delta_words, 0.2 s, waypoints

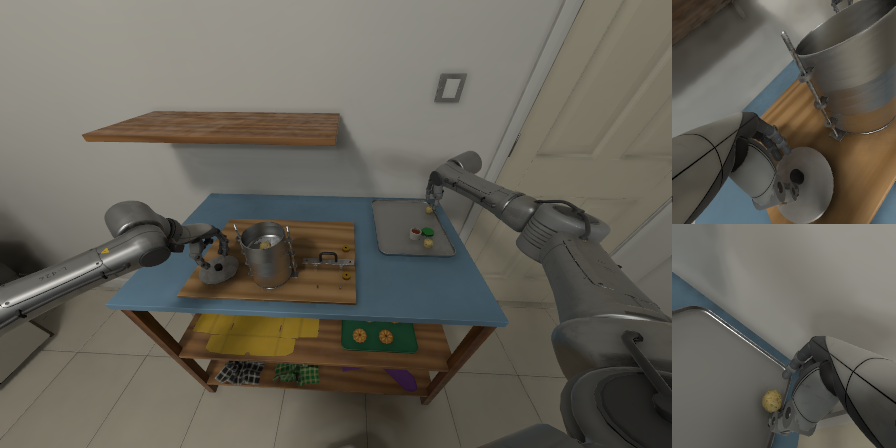R 387 496 773, -1 100 -1, 2 1 100, 34, tips 13 16 134, 16 85 136, 6 47 80, -10 44 71. L -357 488 457, 1 100 0, -37 0 -93, 41, tips 14 -22 134, 26 -79 135, 7 -80 135, -11 -44 72. Base. Head -14 38. Camera 553, 0 62 79, 100 0 0

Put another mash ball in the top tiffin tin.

R right 3 down 1 away 2 tipaway 0 open 1t500500500i500500500m500500500r500500500 L right 0 tipaway 0t500500500i500500500m501500500r500500500 B500500500
